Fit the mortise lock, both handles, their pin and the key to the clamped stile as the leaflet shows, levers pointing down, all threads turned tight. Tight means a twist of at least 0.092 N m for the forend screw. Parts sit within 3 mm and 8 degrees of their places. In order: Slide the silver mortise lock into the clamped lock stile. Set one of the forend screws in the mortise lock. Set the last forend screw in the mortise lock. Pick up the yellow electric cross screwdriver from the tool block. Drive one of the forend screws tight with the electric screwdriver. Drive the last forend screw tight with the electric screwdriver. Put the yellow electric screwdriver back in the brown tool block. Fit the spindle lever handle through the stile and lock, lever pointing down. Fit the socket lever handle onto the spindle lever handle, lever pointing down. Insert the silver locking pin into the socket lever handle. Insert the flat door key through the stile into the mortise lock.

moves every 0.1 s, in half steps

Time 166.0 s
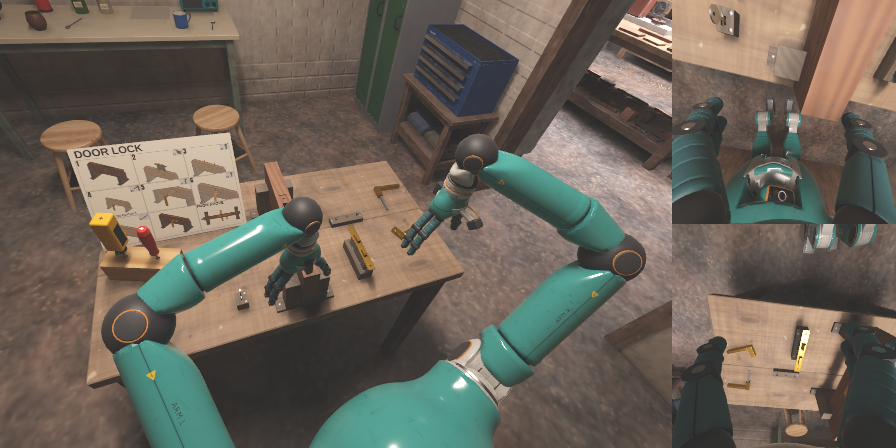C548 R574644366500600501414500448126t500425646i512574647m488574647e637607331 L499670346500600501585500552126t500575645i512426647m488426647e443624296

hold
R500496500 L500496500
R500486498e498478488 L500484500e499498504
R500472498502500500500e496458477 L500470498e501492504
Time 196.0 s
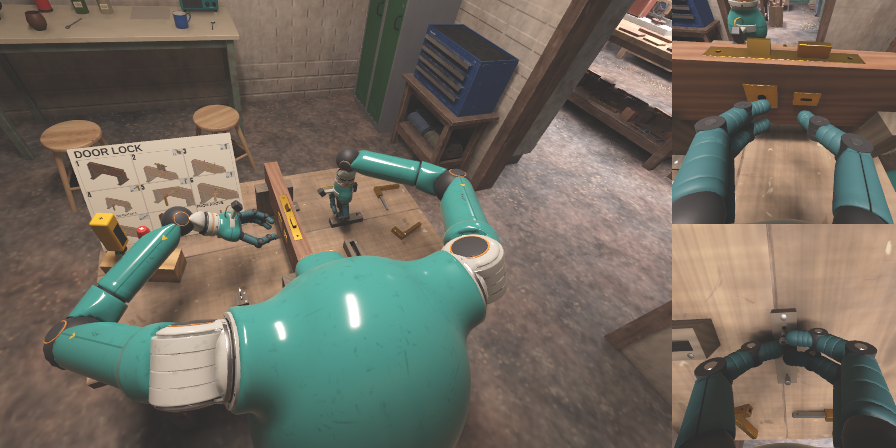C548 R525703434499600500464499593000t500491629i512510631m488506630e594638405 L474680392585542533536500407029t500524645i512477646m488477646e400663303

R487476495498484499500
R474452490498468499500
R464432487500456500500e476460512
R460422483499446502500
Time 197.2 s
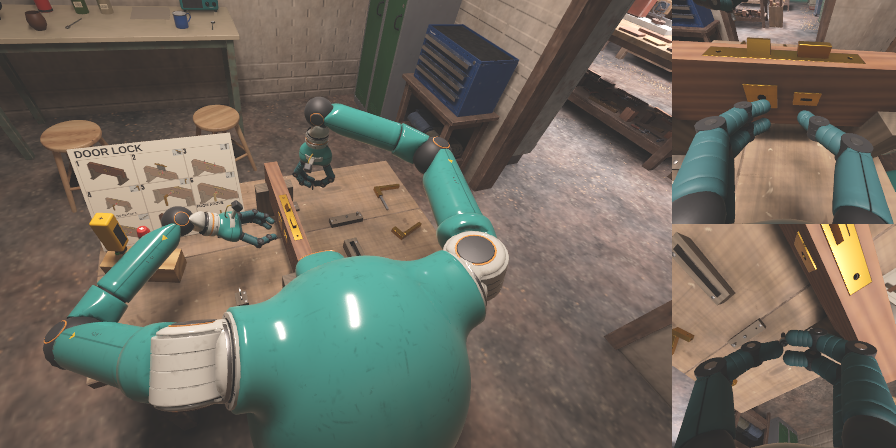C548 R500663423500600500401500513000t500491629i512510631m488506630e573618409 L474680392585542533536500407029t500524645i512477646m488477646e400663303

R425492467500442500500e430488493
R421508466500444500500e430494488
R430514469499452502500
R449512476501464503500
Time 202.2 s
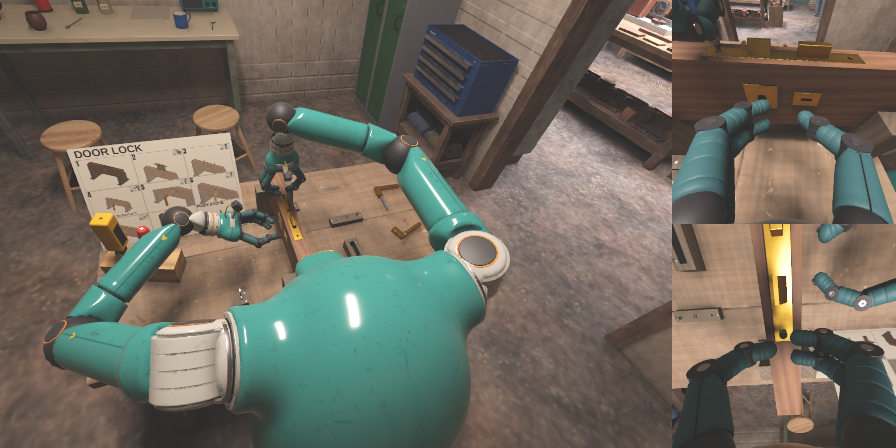C548 R480664414500600500407500464013t500484630i512514631m488514631e554618406 L474680392585542533536500407029t500524645i512477646m488477646e400663303

R531476514498520499500
R560486527500536500500
R583498536500550500500
R596512540501560498500e589504512
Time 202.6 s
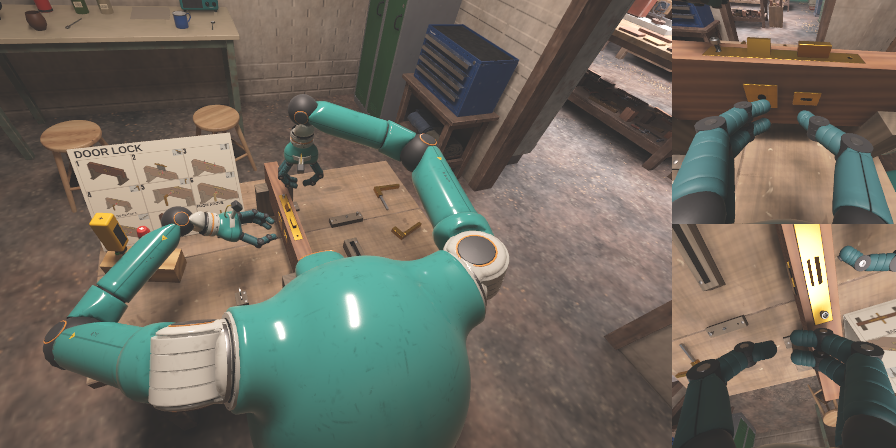C548 R495661421500600500400500495013t500484630i512514631m488514631e566617409 L474680392585542533536500407029t500524645i512477646m488477646e400663303

R596524540499564497500e588508505
R590544538498564499500e583520501
R581562535500566500500
R572582529501564498500
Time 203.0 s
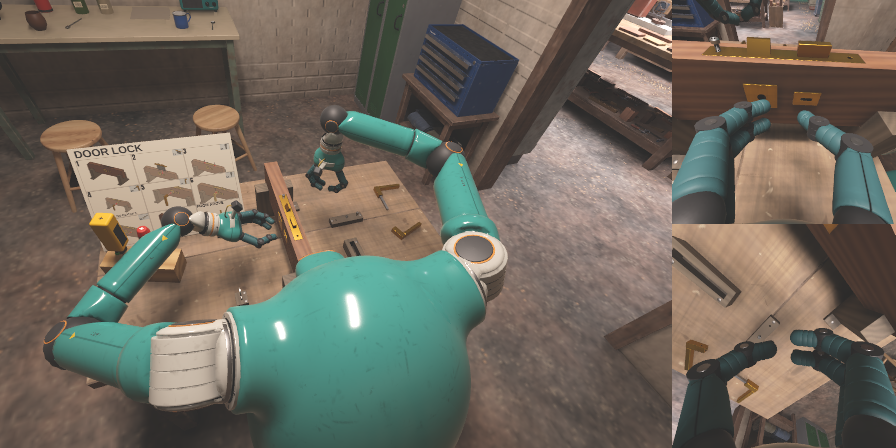C548 R513672429500600500409500542013t500484630i512514631m488514631e584621409 L474681392585542533536500407029t500524645i512477646m488477646e400663303

R563586526501562498500
R557590524501560498500
R557592524501560498500
R557590524501560498500
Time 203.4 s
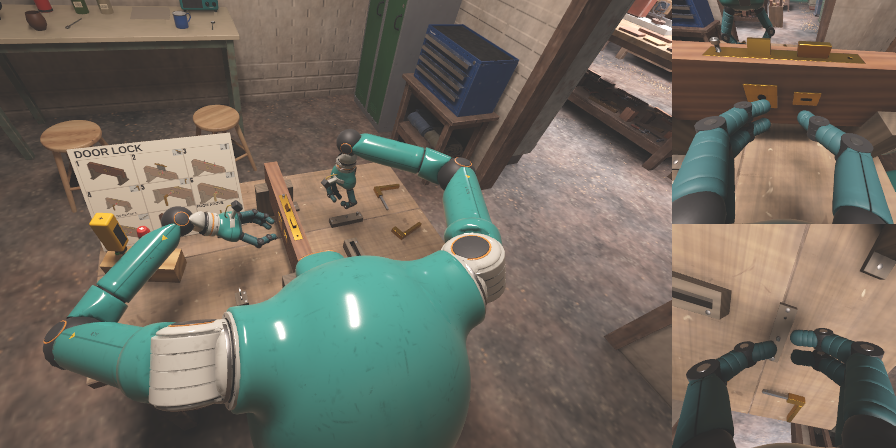C548 R525692435500600500437500578013t500484630i512514631m488514631e594630407 L474680392585542533536500407029t500524645i512477646m488477646e400663303

R556586521500556500500
R545570517502546501500
R530548511503532499500
R515526506501518498500
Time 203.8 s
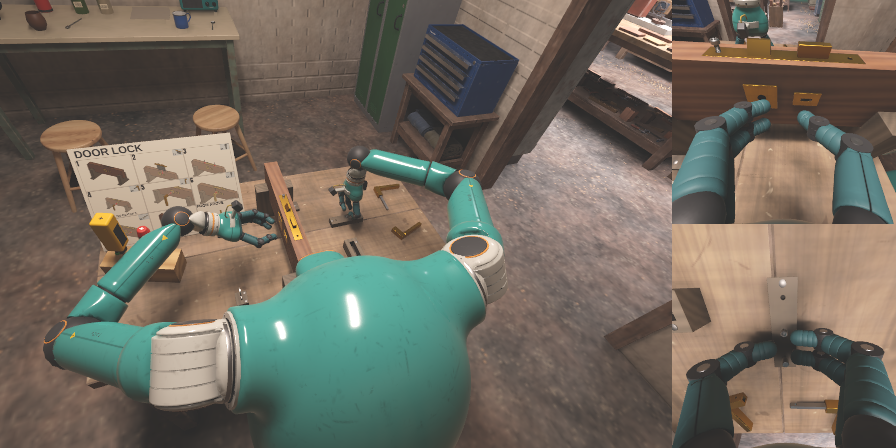C548 R534705438500600500463500593013t500484630i512514631m488514631e600637404 L474680392585542533536500407029t500524645i512477646m488477646e400663303

R506510502
hold
hold
R498510499
R497518501
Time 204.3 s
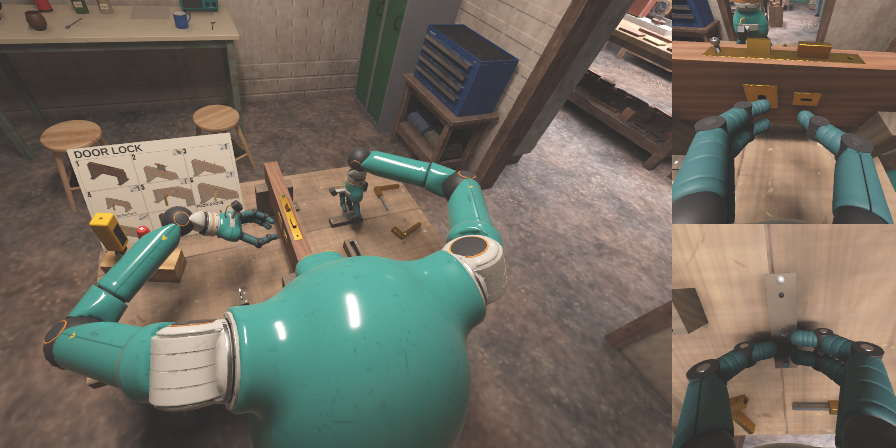C548 R534706438500600500464500593013t500484630i512514631m488514631e600638404 L474680392585542533536500407029t500524645i512477646m488477646e400663303

R498520499
R500514500
R500514500
R500512500
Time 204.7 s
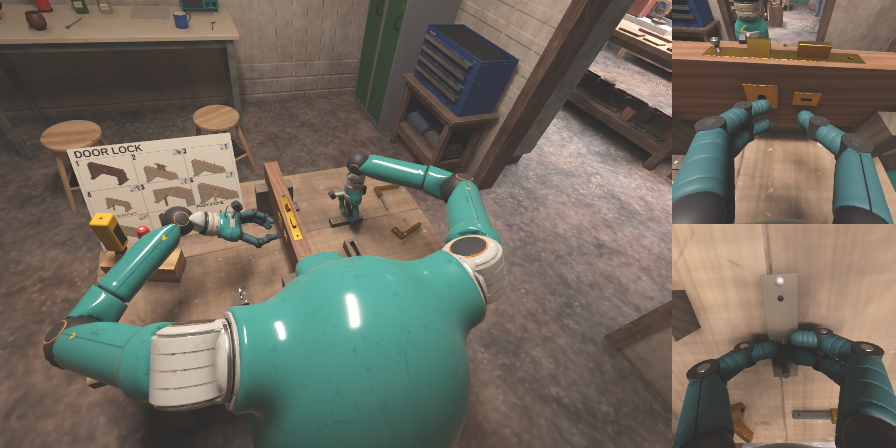C548 R533709438500600500464500593013t500484630i512514631m488514631e599640404 L474680392585542533536500407029t500524645i512477646m488477646e400663303

R500508500
hold
hold
Rt500506500i500496500m500496500
Ri500495500m500495500
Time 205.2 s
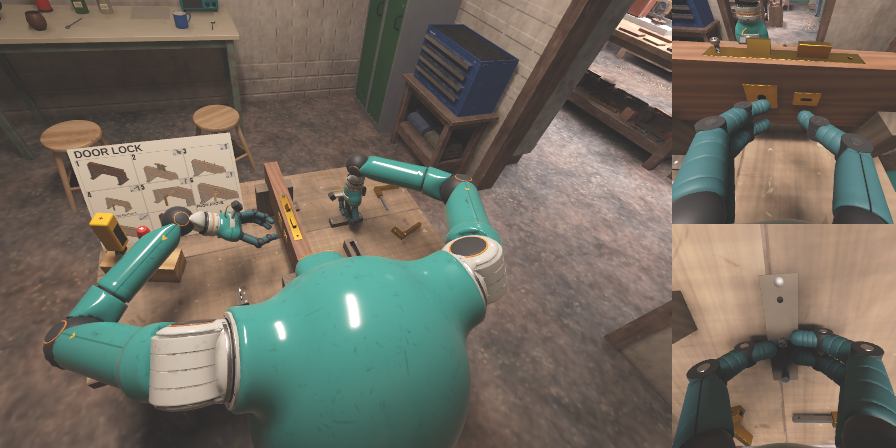C548 R533711438500600500464500593011t500485630i512513631m488514631e599641404 L474680392585542533536500407029t500524645i512477646m488477646e400663303

Rt500506500i500495500m500495500
Rt500504500i500495500m500495500
Rt500499500i500500499m500495500
Rt500500499i500499499m500499500
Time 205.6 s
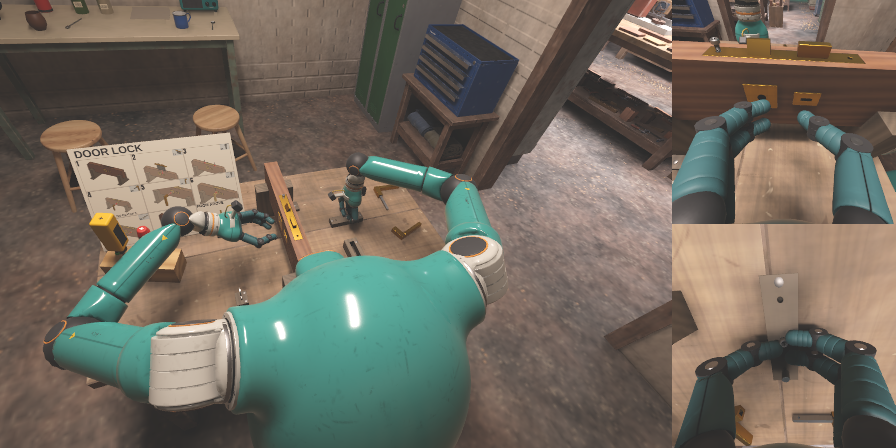C548 R533711438500600500464500593002t500490630i512510631m488507631e599641404 L474680392585542533536500407029t500524645i512477646m488477646e400663303

Rt500502498i500498499m500500499
hold
Ri500497499m500500499
R500494500
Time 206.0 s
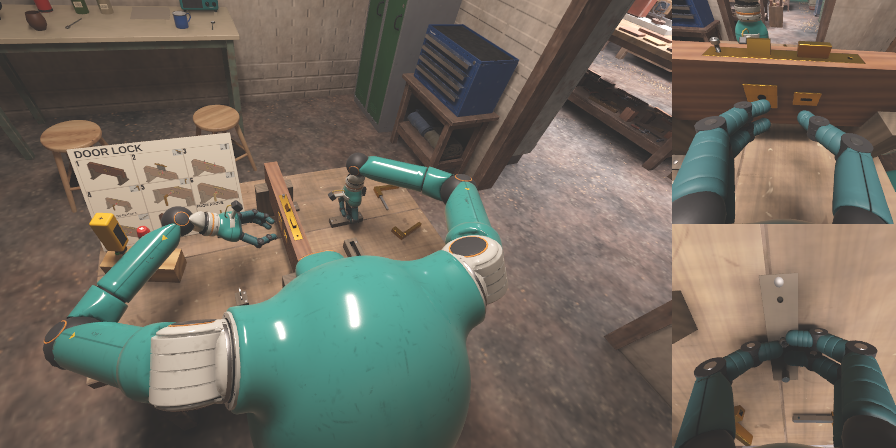C548 R533711438500600500464500593001t500490629i512510631m488507630e599641404 L474680392585542533536500407029t500524645i512477646m488477646e400663303

R500488500e503486503
R500482500
R500480500
R499474502
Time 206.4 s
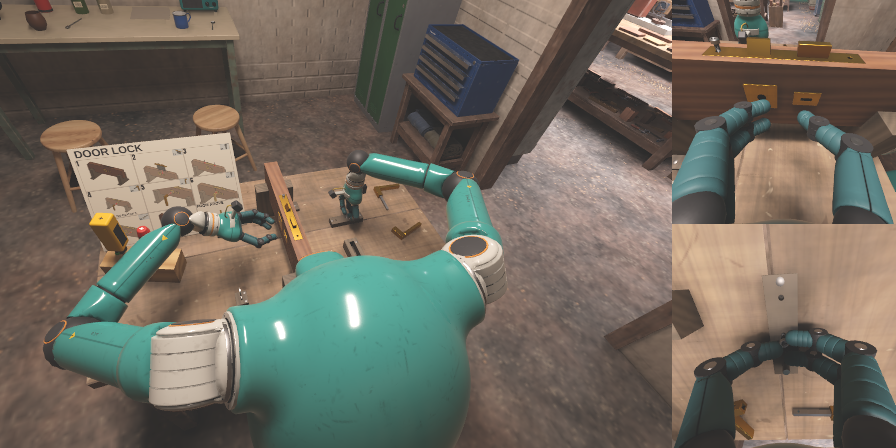C548 R533707438500600500464500593001t500490629i512510631m488507630e600638404 L474680392585542533536500407029t500524645i512477646m488477646e400663303

R500470500
R500480500
hold
R500500500
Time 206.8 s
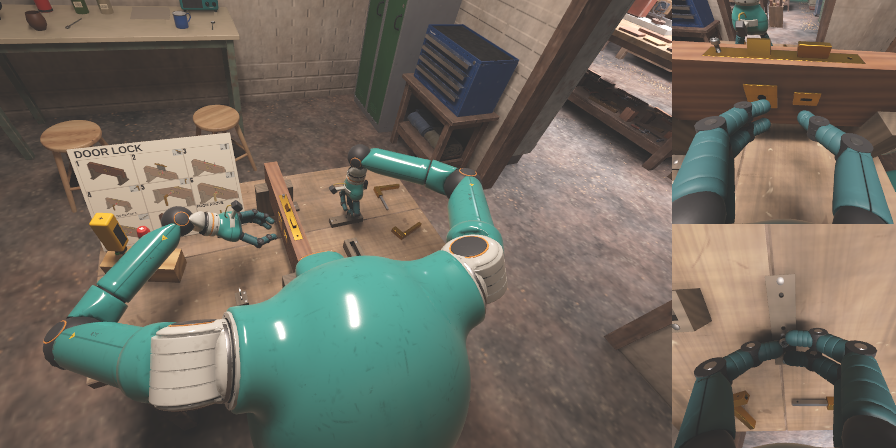C548 R533703438500600500464500593001t500490629i512510631m488507630e600636405 L474680392585542533536500407029t500524645i512477646m488477646e400663303

hold
R498496499500498500500
R491478490499486502500
R483456477499472502500
R476438467500458500500
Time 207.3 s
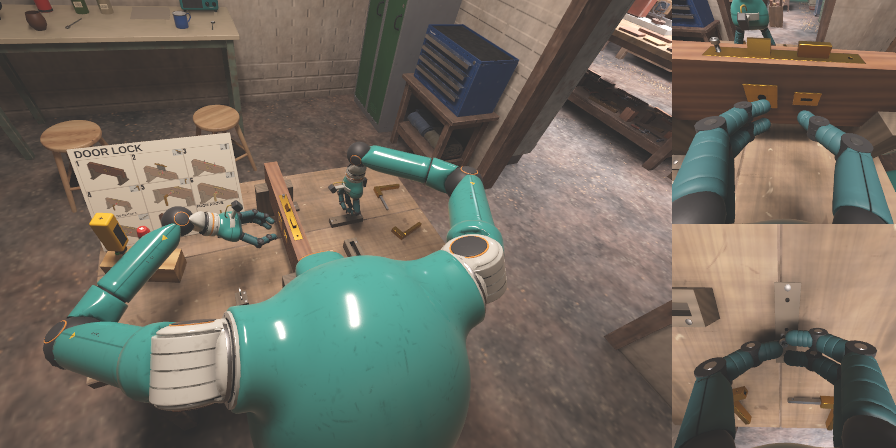C548 R532700437500600500458500591001t500490629i512510631m488507630e600634405 L474680392585542533536500407029t500524645i512477646m488477646e400663303

R470428461500452500500
R467422458499448502500
R469420458497448501500
R471422459498448499500
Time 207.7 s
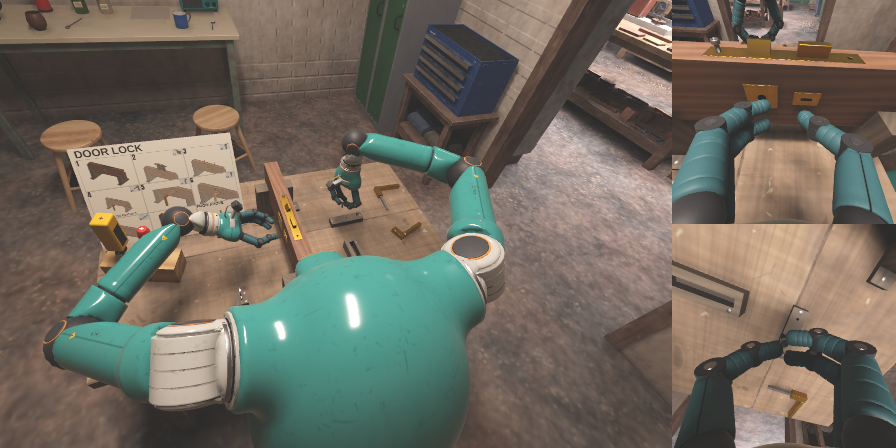C548 R526682427500600500425500566001t500490629i512510631m488507630e599627406 L474680392585542533536500407029t500524645i512477646m488477646e400663303

R467422458500448500500e478458507
R465428452499446502500
R460432447497444501500
R457448439497444501500
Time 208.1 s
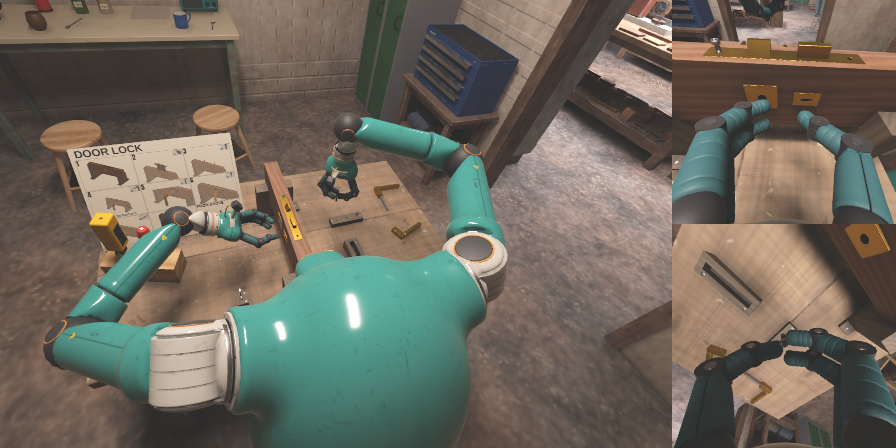C548 R519667417500600500405500531001t500490629i512510631m488507630e593619408 L474680392585542533536500407029t500524645i512477646m488477646e400663303

R454456436500444500500
R450470430500442500500
R445482426499444502500
R445496424497448501500
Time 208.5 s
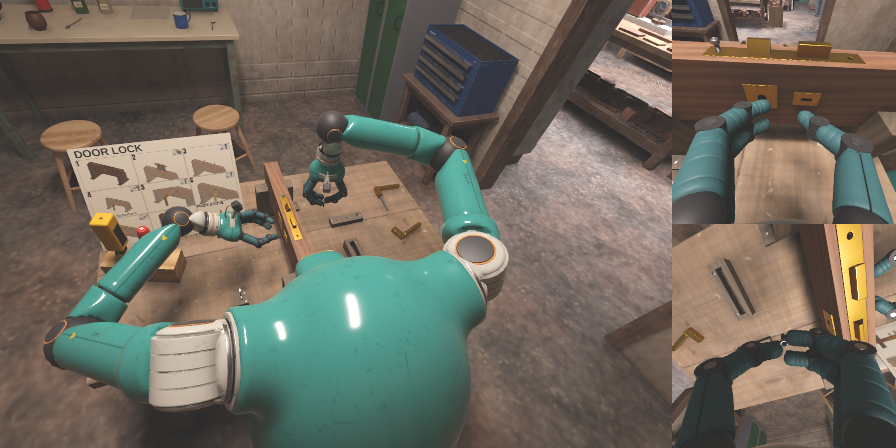C548 R509660402500600500401500489001t500490629i512510631m488507630e582617409 L474680392585542533536500407029t500524645i512477646m488477646e400663303

R445502424500448500500
R447510425500448500500
R448514427499448502500
R458520441499458502500
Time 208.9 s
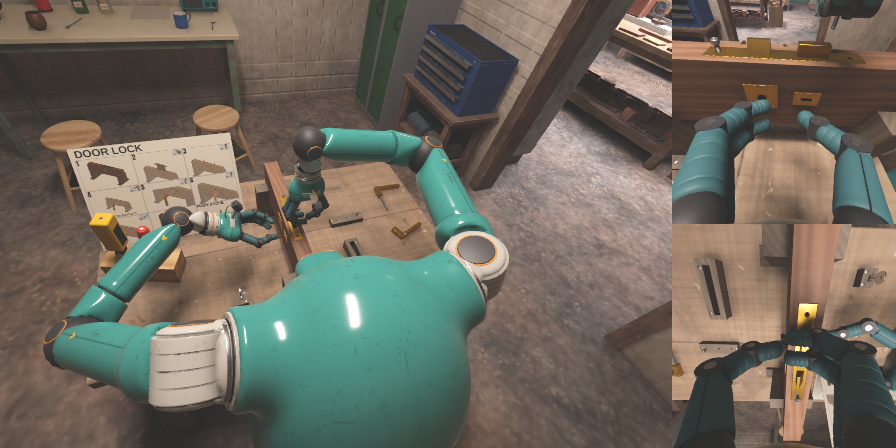C548 R497662385500600500412500452001t500490629i512510631m488507630e568619409 L474680392585542533536500407029t500524645i512477646m488477646e400663303

R471522457499468502500
R487514478500482500500t500501500i500496498
R497506492
hold
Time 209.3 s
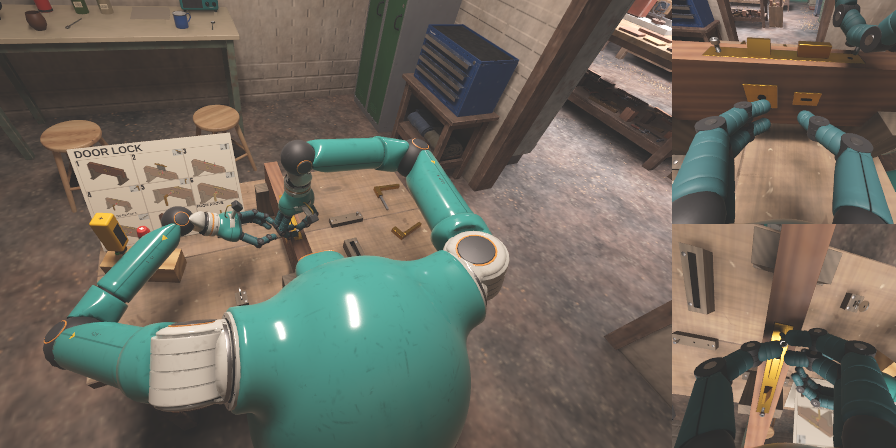C548 R494665379500600501421500439001t500490630i512509631m488507630e562620408 L474680392585542533536500407029t500524645i512477646m488477646e400663303

hold
R499502504
R498502506
hold
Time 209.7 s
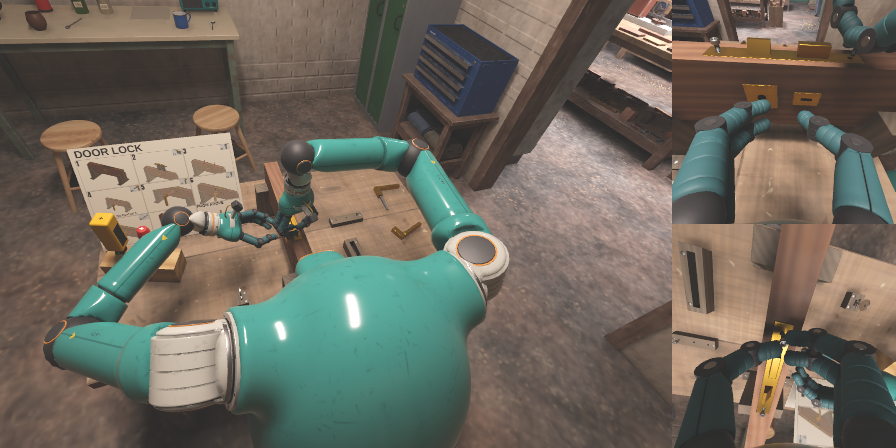C548 R493665380500600500421500439001t500490630i512509631m488507630e562621408 L474680392585542533536500407029t500524645i512477646m488477646e400663303

hold
hold
R500502500
R502504501
R502504501
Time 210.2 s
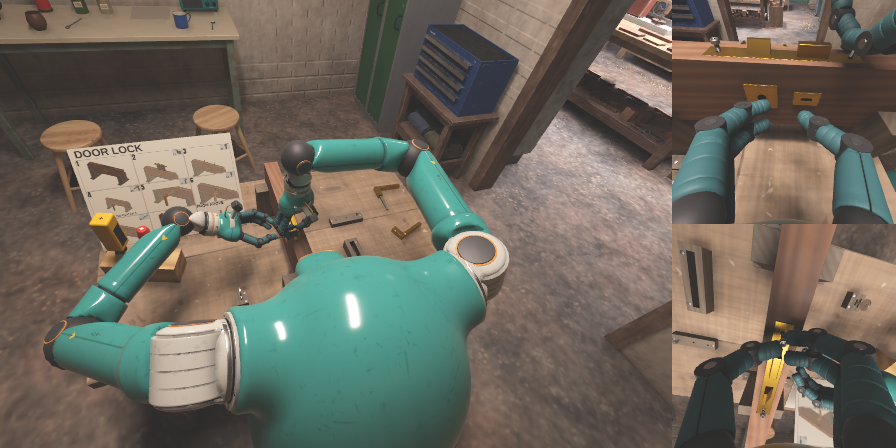C548 R494666380500600500420500439001t500490630i512509631m488507630e562621408 L474680392585542533536500407029t500524645i512477646m488477646e400663303

R500504500
R498504499
R500504500
hold
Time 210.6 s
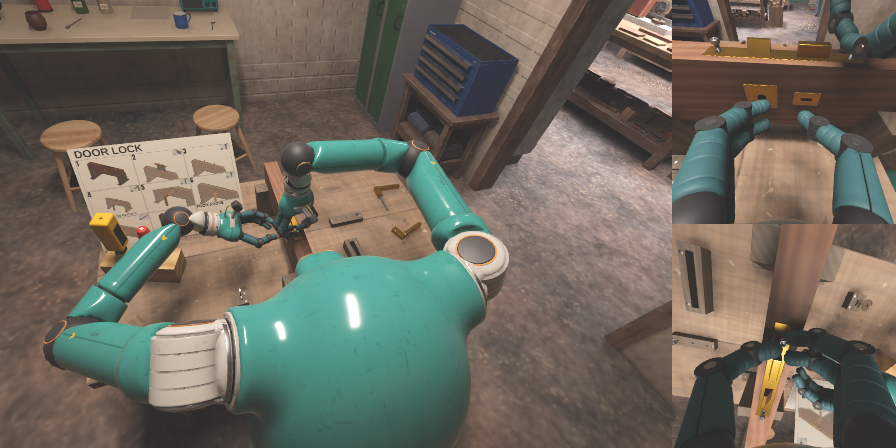C548 R494666380500600500420500439001t500490630i512509631m488507630e562621408 L474680392585542533536500407029t500524645i512477646m488477646e400663303

R500502500
hold
hold
R500502500
R500506500
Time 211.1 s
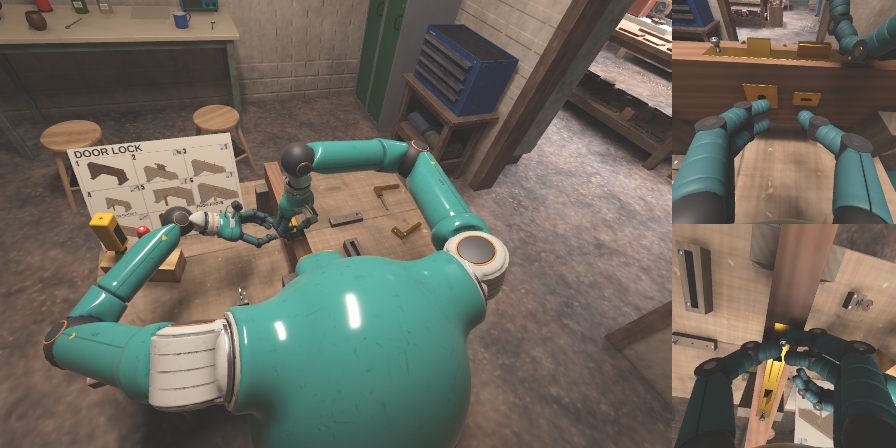C548 R493667380500600500420500439001t500490630i512509631m488507630e562622408 L474680392585542533536500407029t500524645i512477646m488477646e400663303

R500508500
R500506500
R500504500
hold
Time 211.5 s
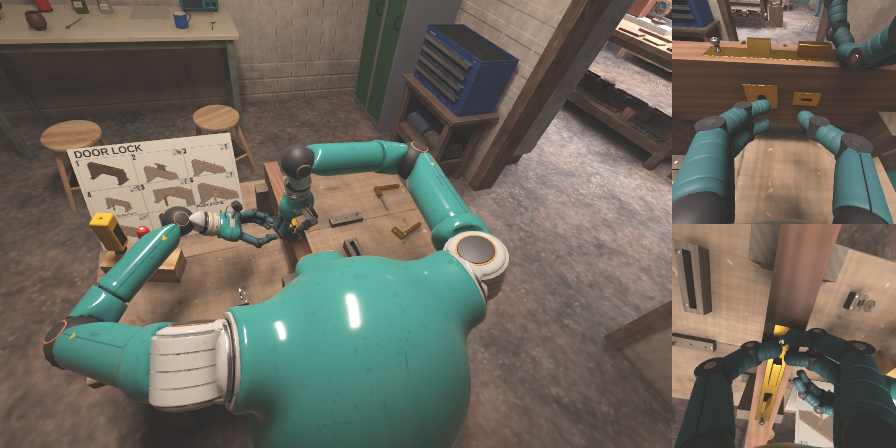C548 R494668380500600500420500439002t500489630i512509631m488507630e563622408 L474680392585542533536500407029t500524645i512477646m488477646e400663303

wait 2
Rt500501499i500499499
Rt500501500i500499500
Rt500498500i500502500m500502500
Rt500497500i500503500m500503500
Rt500496500i500504500m500505500
Rt500496500i500504500
Rm500504501
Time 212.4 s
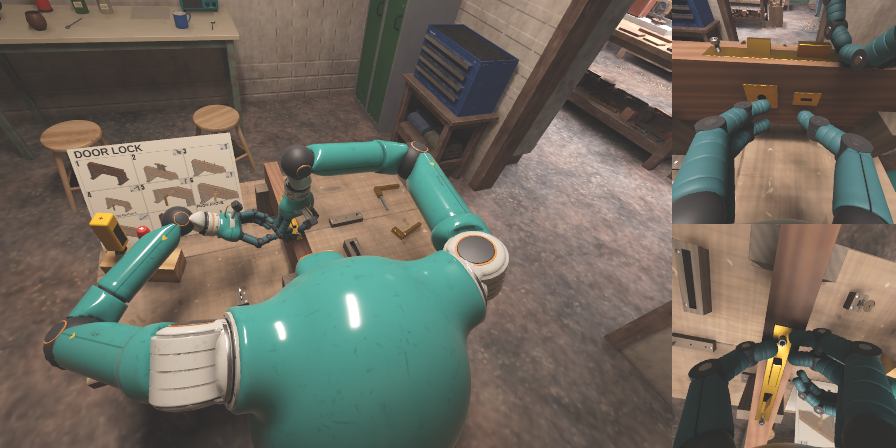C548 R493668380500600500420500439009t500485630i512513631m488511630e563622408 L474680392585542533536500407029t500524645i512477646m488477646e400663303

Rt500499499m500503501
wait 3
Rm500501500
hold
hold
R500484500
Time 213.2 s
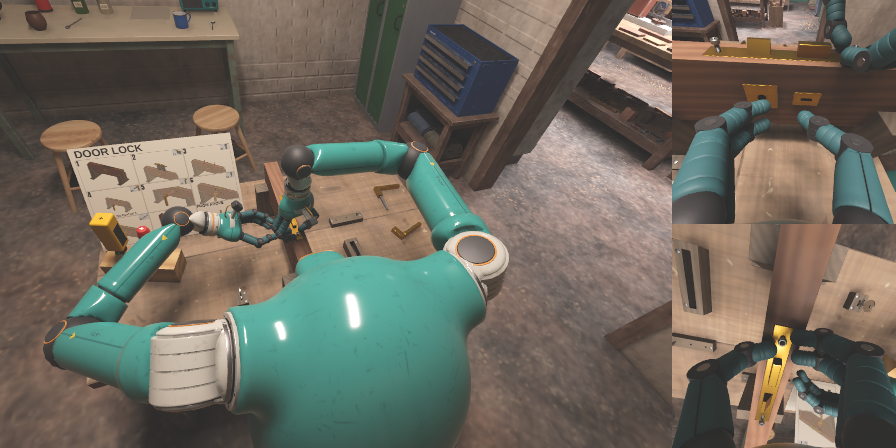C548 R494668380500600500420500439013t500484629i512514631m488514630e563622408 L474680392585542533536500407029t500524645i512477646m488477646e400663303

R501470503e501476503
R508466507500496500500e509470504
R517472511500490500500e522468504
R527482519499486502500e535466503
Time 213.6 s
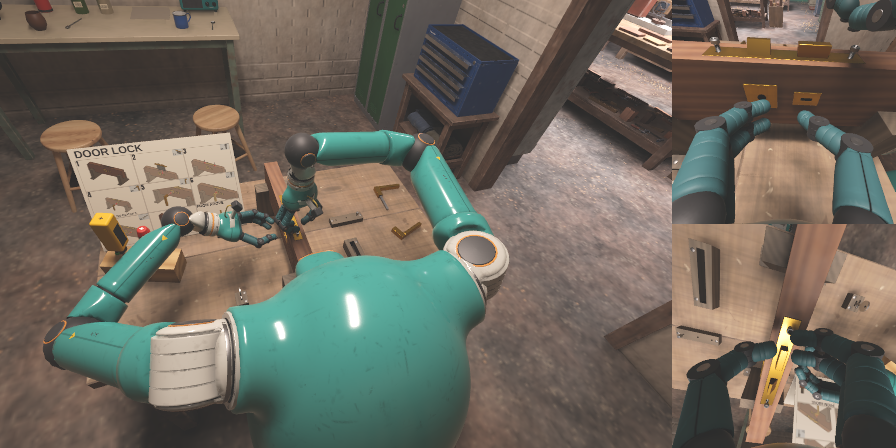C548 R496661382499600501424500436013t500484629i512514631m488515630e565617409 L474680392585542533536500407029t500524645i512477646m488477646e400663303

R533494521500484500500e542480503
R523500513500488500500e525494503
hold
hold
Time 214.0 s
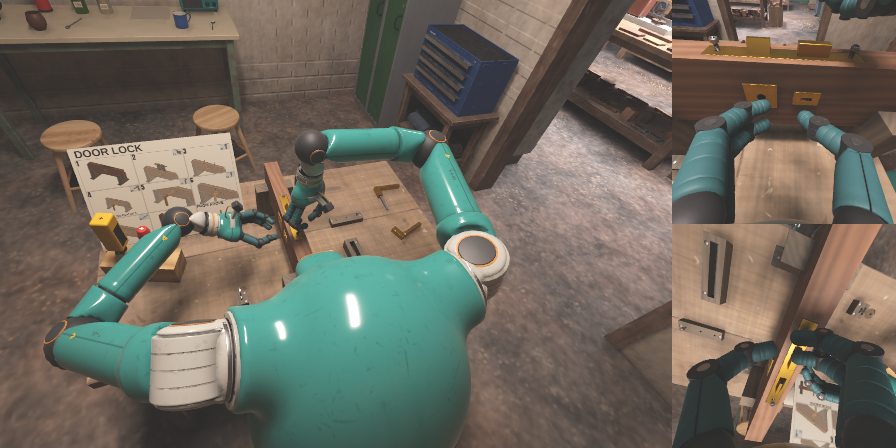C548 R500661384499600500428500431013t500484629i512514631m488515630e570614409 L474681392585542532536500407029t500524645i512477646m488477646e400664303

hold
hold
Rt500493507i500507507m500507507
Rt500475517i500525516m500525516
Rt500455518i500541517m500540517
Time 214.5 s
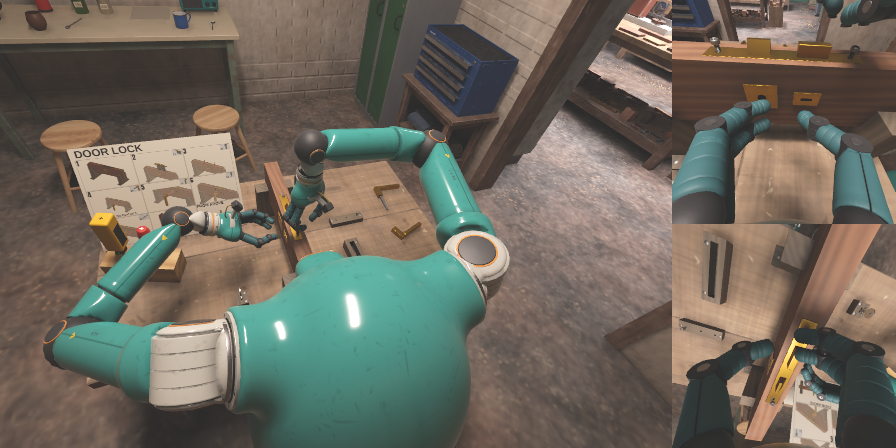C548 R500661384500600500428500431030t500476638i512523639m488523639e570614409 L474680392585542533536500407029t500524645i512477646m488477646e400663303

Rt500454509i500546509m500546509
Rt500465499i500532501
Rt500481496i500518498m500517498
Ri500510498m500510498
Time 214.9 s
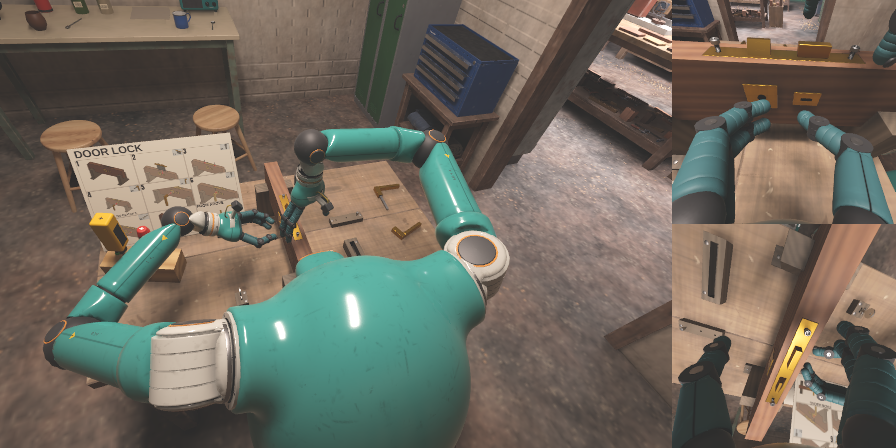C548 R500661384500600500428500431123t500428646i512568648m488567648e570614409 L474680392585542533536500407029t500524645i512477646m488477646e400663303

hold
hold
R499472502494512504500t500505501i500497500m500496500 L484486496485490499500t500505500i500495500m500495500
R501442503489524511500t500513500i500489500m500488500 L464470493468480499500t500513500i500487500m500487500
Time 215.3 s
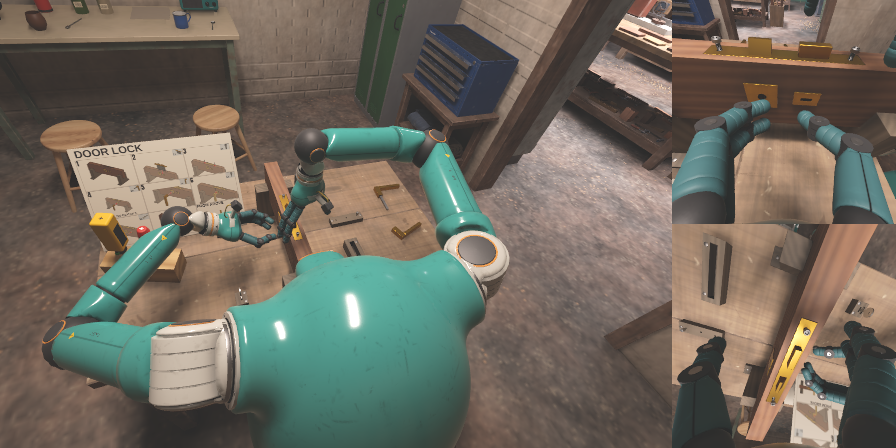C548 R500659384498600499426498433126t500426645i512573647m488572647e571613409 L473680392584543533538496408031t500525645i512476646m488476646e398662302

R501414503485536516500i500489500m500489500 L448454491456472498500t500515500i500485500m500485500
R501398503482544519500t500510499i500490499m500490499 L438446487446466497500
R501386503481548521500t500507499i500490499m500490499 L432442487441464497500
R503386503479550522500t500506500i500489500m500489500 L430442488439462498500
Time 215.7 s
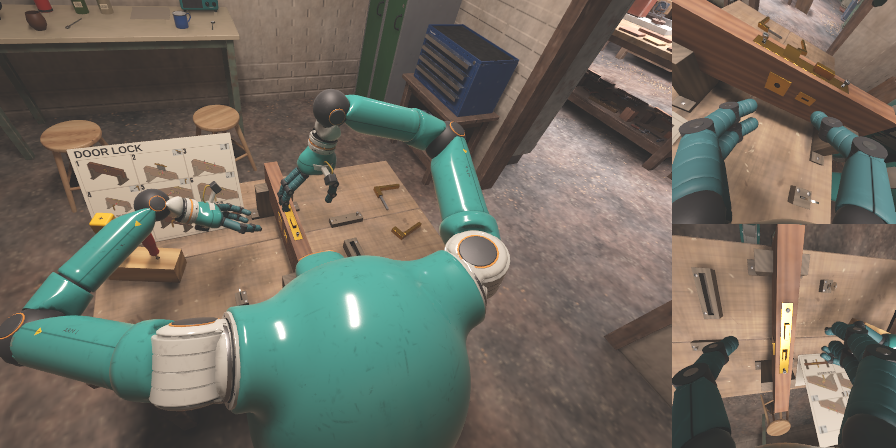C548 R500638385483598490411480460100t500440645i512558647m488557647e579606409 L460669390577554534558464427059t500539645i512462646m488462646e391646299

R504388512478552524500t500505500i500488500m500488500 L430442488439462498500
R505394526476554523500t500506500i500488500m500487500e550464487 L430442488439462496500
R511424551470554523500t500507500i500489500m500488500 L429444490439460496500
R514462576466554521500t500508500i500488500m500488500 L425448489441458499500
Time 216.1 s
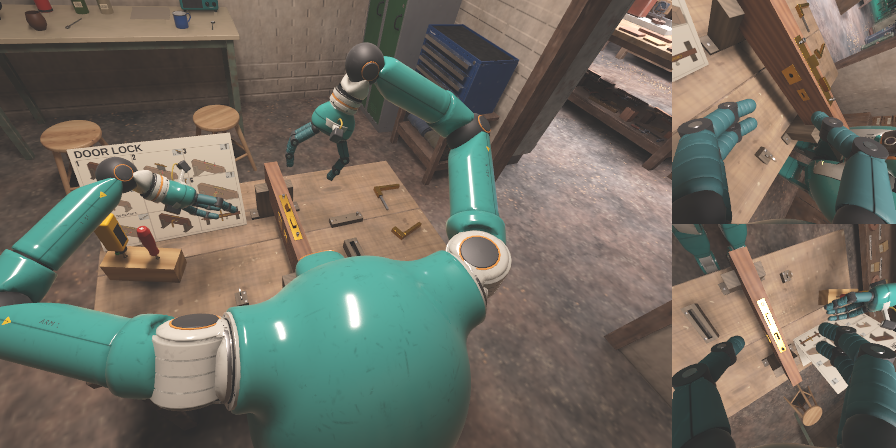C548 R500616390461591483408461502079t500448645i512544647m488543647e590599406 L444656387569566528572438469061t500540645i512462646m488462646e387630298

R516526577459552519500t500509500i500488500m500488500 L423460488442456500500
R512574558455548517500t500509500i500488500m500488500 L419468489444454500500
R509606533454542515500t500509500i500488500m500488500 L415480487448450502500
R505614515455536513500t500510500i500489500m500495500 L413486486451448505500
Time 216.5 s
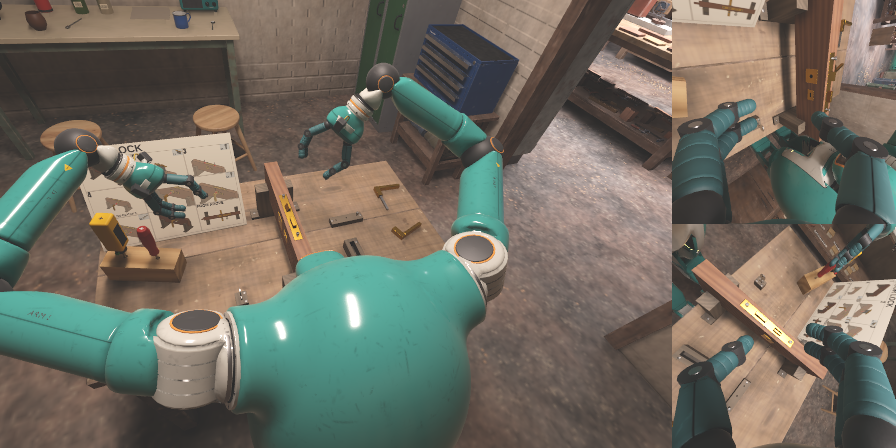C548 R502628402443577473422459547054t500458645i512530647m488529647e603614405 L427649384561576521573435522061t500540645i512462646m488462646e386619298

R503618503455534511500t500512500i500495500m500495500e555578478 L412492484453446506500
R504620500456534509500t500512500i500496500m500496500 L411498486455444506500
R504620500458534510500i500499500m500499500 L409500487454444508500
R504618500457532512500t500502499i500496499m500496499 L412500488454446508500
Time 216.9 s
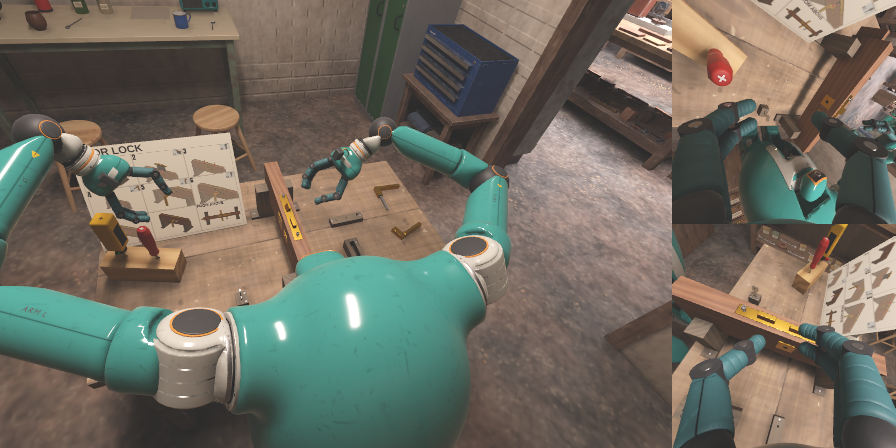C548 R502653402429562465440474576035t500471646i512524647m488524647e614631400 L407649380550585516556454569061t500540645i512462646m488462646e387614298

R504620500457532512500t500503500i500499500m500499500 L411502488454446508500
R504614500460532510500t500502500i500498500m500498500 L413506486456446509500
R504594500467528509500t500504500i500498500m500498500e522560465 L413512486460444510500
R503564497476518506500t500500501i500501500m500500501 L419520489463446512500
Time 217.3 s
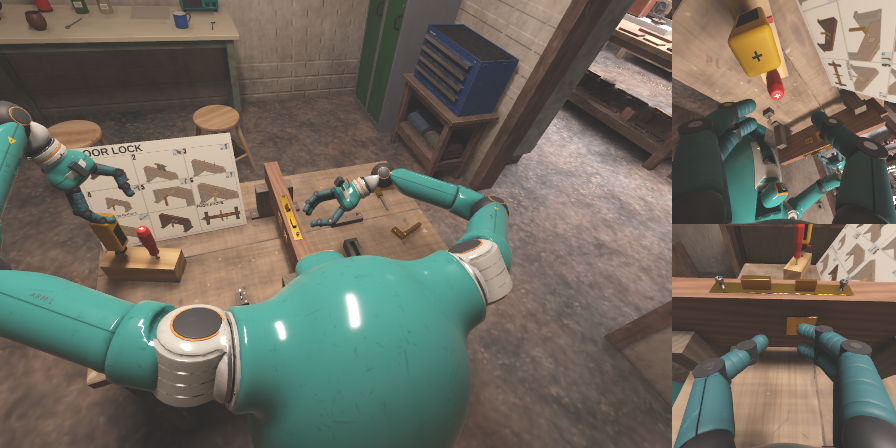C548 R502675402417545466460496592031t500474645i512522647m488522646e620648392 L388650377541591506522483596061t500540645i512462646m488462646e388611304

R503534499489510502500t500502500m500501500 L435522490470454510500
R500512500 L455518494479468509500
L475510497489482507500
L492504499
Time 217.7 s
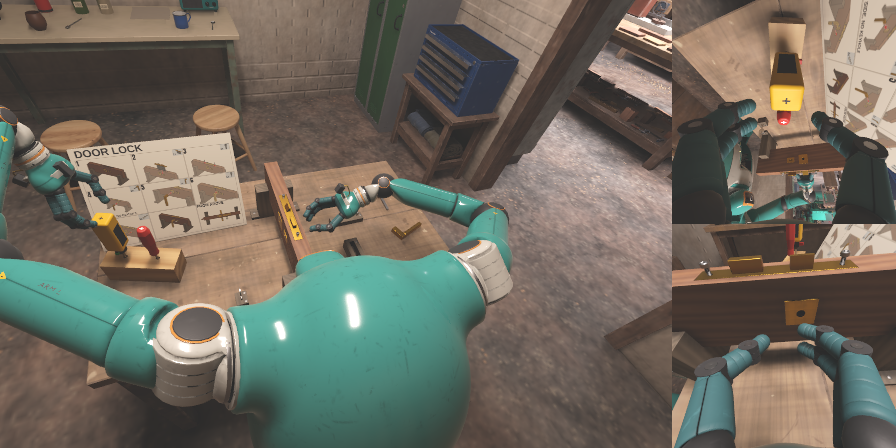C548 R503680402415542468464501593030t500476645i512523647m488523646e621651390 L377653375535594501497500600061t500540645i512462646m488462646e389611308

hold
hold
L499520504
L498540506
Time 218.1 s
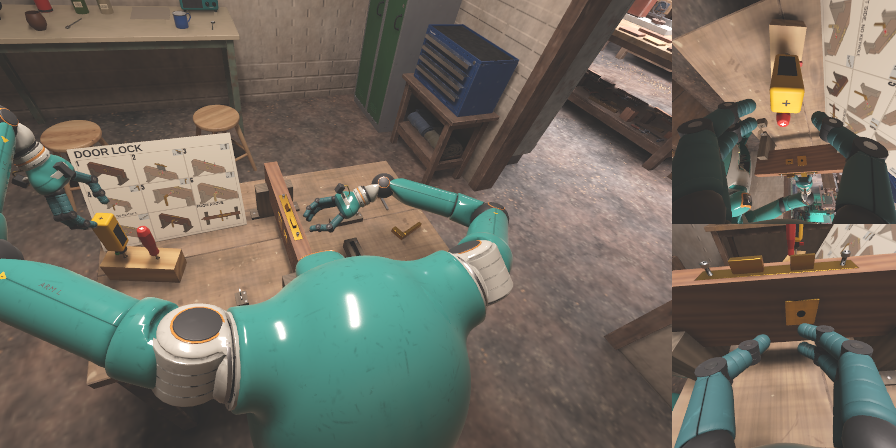C548 R503680402415542467464501593030t500476645i512523647m488523646e621651390 L377654375534594501497500600061t500540645i512462646m488462646e389612308

L499548504
L499546502
L499542502
L500538500
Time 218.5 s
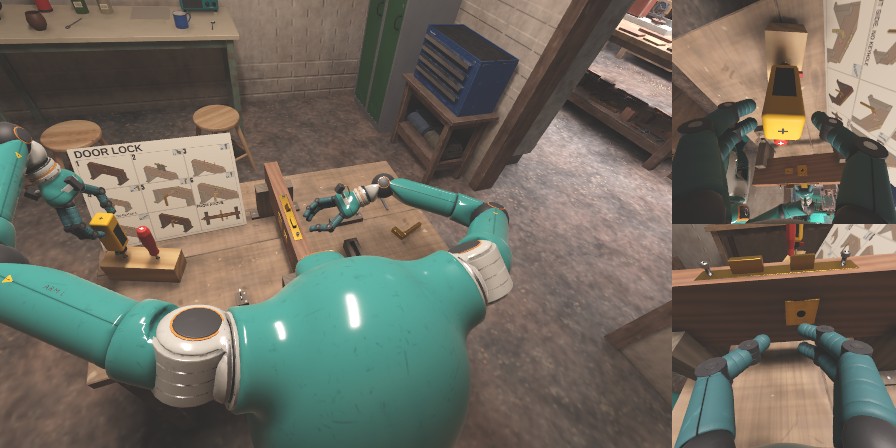C548 R503680402415542467464501593030t500476645i512523647m488523646e621651390 L377665376534594500497501600061t500540645i512462646m488462646e389616308

L500522500
L500508500
hold
hold
Lt500495500i500505500m500505500
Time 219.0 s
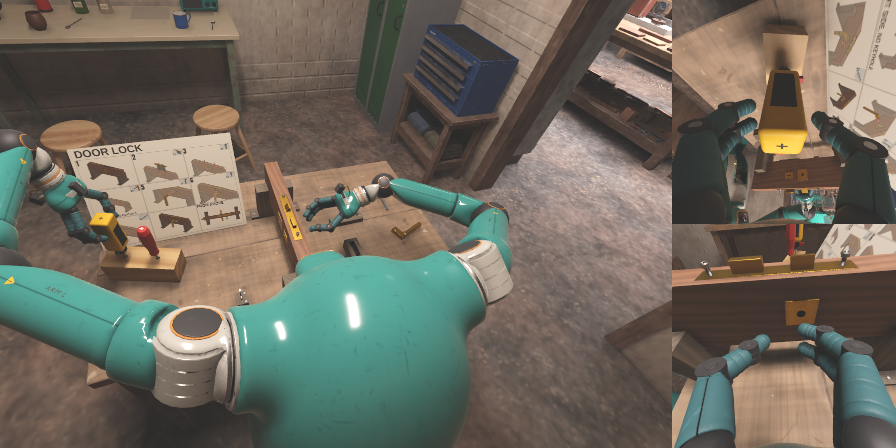C548 R503680402415542467464501593030t500476645i512523647m488523646e621651390 L377668376534594501497500600061t500540645i512462646m488462646e389617308

hold
Lt500495500
Lt500495500i500505500m500505500
Lt500495500i500505500m500505500
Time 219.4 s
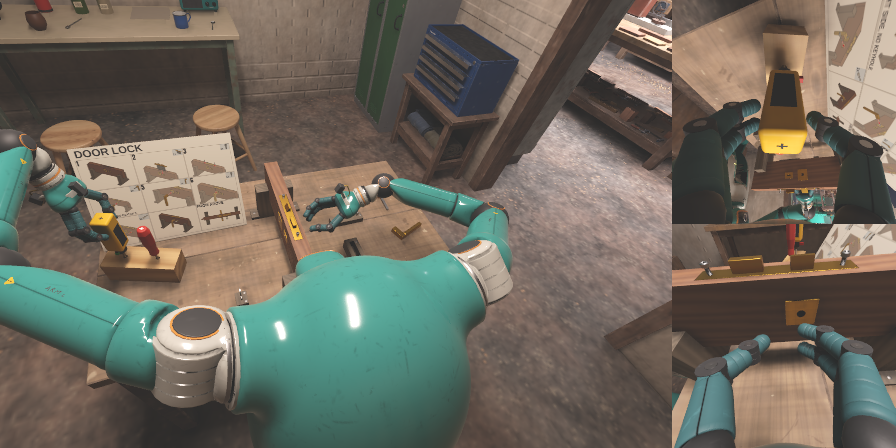C548 R503680402415542467464501593030t500476645i512523647m488523646e621651390 L377668376534594501497501600048t500533645i512468646m488468646e389617308

Lt500495500
Lt500495500i500505500m500505500
Lt500495500i500505500m500505500
Lt500495500
Lt500496499
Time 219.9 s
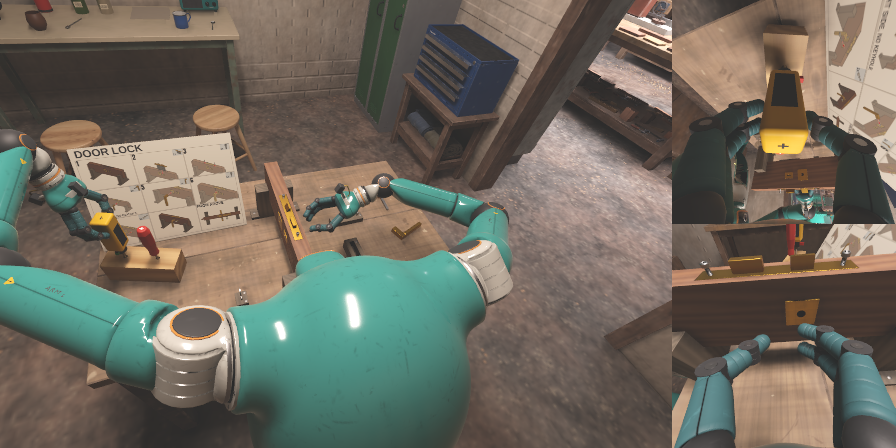C548 R503680402415542467464501593030t500476645i512523647m488523646e621651390 L377668376534594501497501600038t500527645i512472647m488472647e389617308

Lt500487496i500510498m500510498
Lt500478492i500517495m500517495
L500492500t500476491i500519494m500519494
L500480500t500475491i500520494m500520494
L500466500
L501458498
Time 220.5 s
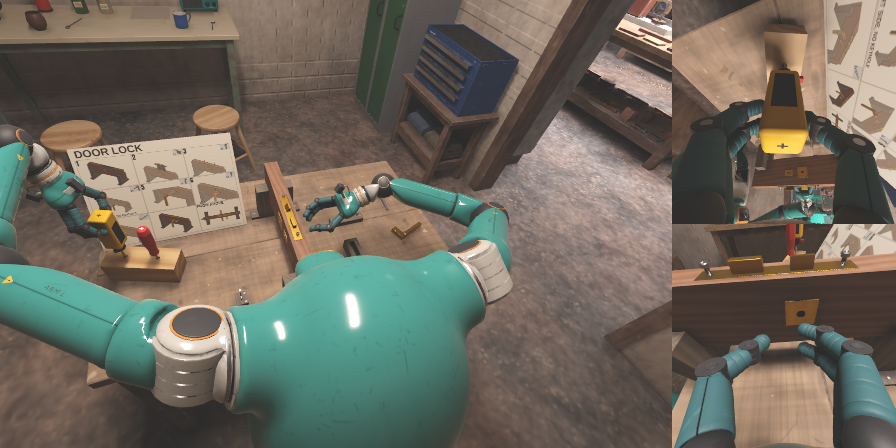C548 R502680402415542467464501593030t500476645i512523647m488523646e621651390 L377665376534594501497501600036t500526645i512473646m488473646e389615308

L501450498
L500440500
L500438500
L500444500
